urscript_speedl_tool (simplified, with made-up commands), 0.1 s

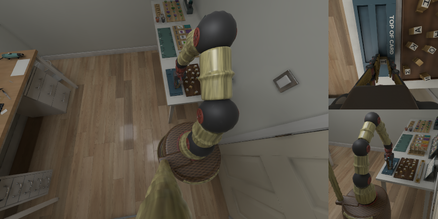R 119 829 554, 0 100 1, 99 -1 13, 21. Base. Camera 869, 0 93 37, 100 0 0

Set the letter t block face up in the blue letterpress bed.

speedl(in_tool([0.000, 0.000, 0.000, 0.02, 0.06, 0.00]), a=5)
rq_move(194)
set_base([0.000, 0.000, 0.00])
